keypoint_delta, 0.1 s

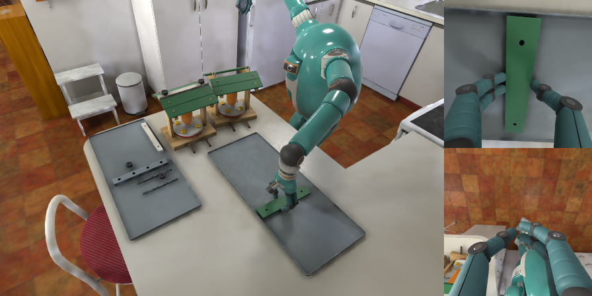R 122 558 1731, 0 100 1, 80 0 60, 3, tips 0 -11 145, 12 10 147, -12 10 146. L 212 849 609, 0 100 -1, -52 1 85, 39, tips 0 29 145, 12 -27 147, -12 -27 146. Base. Camera 874, 0 69 72, 100 0 0

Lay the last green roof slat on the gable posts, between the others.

R500500500497499498504499503t500500500i500500500m500500500 L490467518509501485493500510t500492498i500506499m500505499 B500500500
